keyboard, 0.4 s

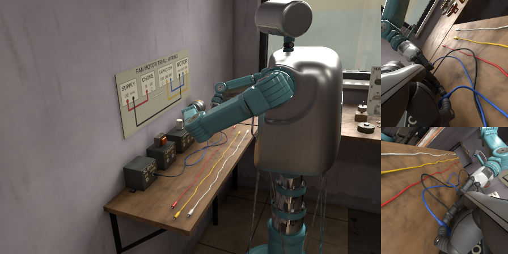R 83 666 1573, -21 98 3, -35 -5 -93, 1, tips 18 35 106, 19 56 108, 7 45 62. L 16 666 1431, -13 98 18, -50 9 -86, 0, tips 18 -35 106, 18 -57 108, 7 -45 62. Base. Camera 699, -2 38 92, 100 5 0

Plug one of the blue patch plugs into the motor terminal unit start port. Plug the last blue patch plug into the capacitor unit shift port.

R> a4 f2 w1 k2 l4 x1 L> a6 f1 s1 k1 l3 x1 thumb 0 1 0
